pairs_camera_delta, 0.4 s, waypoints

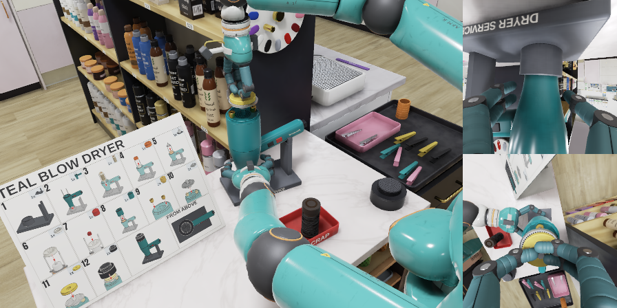R 20 -138 916, 7 79 60, -37 -54 75, 0, tips 0 -11 130, 12 1 128, -12 12 132. L 40 26 1041, -6 -29 96, -99 11 -3, 74, tips 0 46 145, 12 -45 147, -12 -45 147. Base. Camera 735, -8 -79 -60

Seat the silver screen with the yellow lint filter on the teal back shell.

R: position x=-1 y=+6 z=+5 rotation rx=+0.0 ry=+0.0 rz=+0.1 grip=-1 thumb thumb_x=+0 thumb_y=+7 thumb_z=-5 index index_x=+0 index_y=+0 index_z=+0 middle middle_x=+0 middle_y=-12 middle_z=-6 | L: position x=+0 y=+0 z=+0 grip=+1 thumb thumb_x=+0 thumb_y=+0 thumb_z=+0 index index_x=+0 index_y=+0 index_z=+0 middle middle_x=+0 middle_y=+0 middle_z=+0 | base forward=+0 left=+0 turn_left=+0.0
